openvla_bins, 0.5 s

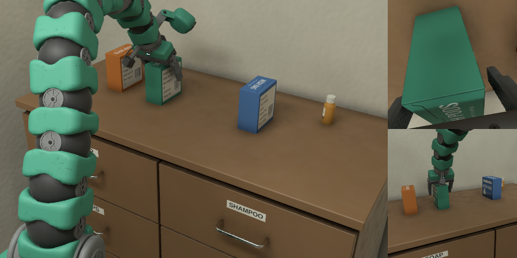R -85 -164 1434, 26 55 80, -85 -27 46, 90. Camera 1776, 1 -87 -49

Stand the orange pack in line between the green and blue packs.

93 74 111 128 128 128 209
